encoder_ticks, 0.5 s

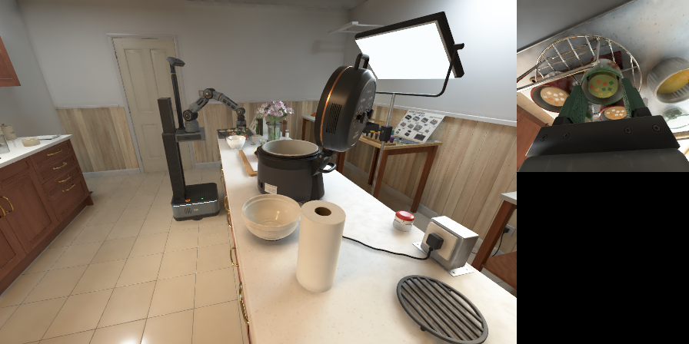R joints 30 43 80 0 56 -110, 530 -269 82, 0 0 -100, 99 -17 0, 57. Torso joints 568. Base. Camera 204 -2320 545, 21 89 -40, 97 -24 -1
2387,2541,2961,2050,2689,796,57,568,0,0,2048

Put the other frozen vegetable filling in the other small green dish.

2366,2487,2948,2050,2754,818,57,568,0,0,2048
